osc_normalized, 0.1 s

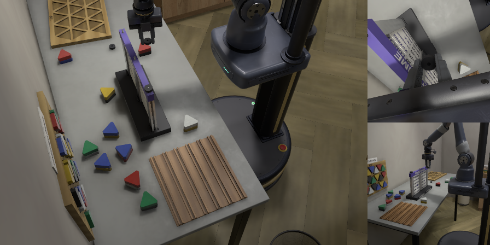R 425 -59 261, 0 0 -100, -97 26 0, 26. Base. Camera 676 913 1167, -21 -53 -82, -93 38 -1

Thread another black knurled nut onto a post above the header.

[0.068, 0.097, 0.072, -0.011, 0.006, 0.071, 1.00, 0.000, 0.000, 0.000]
